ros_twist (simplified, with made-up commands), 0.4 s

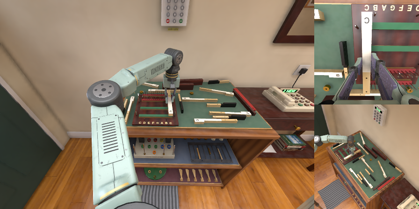R 734 -333 83, 0 0 -100, 41 91 0, 22. Base. Camera 234 -34 518, 71 -31 -64, -40 -92 0

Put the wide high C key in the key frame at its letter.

twist: {linear: {x: 0.000, y: 0.000, z: -0.028}, angular: {x: 0.00, y: 0.00, z: 0.00}}
gripper: {position: 0.000}
cmd_vel: {linear: {x: 0.000, y: 0.000}, angular: {z: 0.000}}
